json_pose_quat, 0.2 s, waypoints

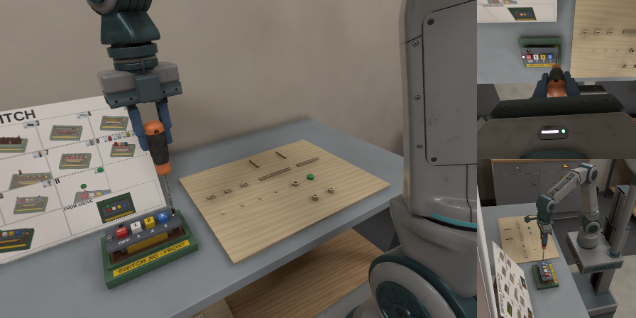R 440 217 1086, -1 -2 -100, 8 -100 2, 31. Camera 14 280 1270, 77 -41 -49, -49 -87 -4
{"arm": {"position": [0.440, 0.217, 1.086], "rotation": [0.011, 0.999, 0.038, -0.007], "gripper": 0.031}}

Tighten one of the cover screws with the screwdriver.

{"arm": {"position": [0.440, 0.217, 1.078], "rotation": [-0.001, 0.979, -0.204, -0.011], "gripper": 0.022}}
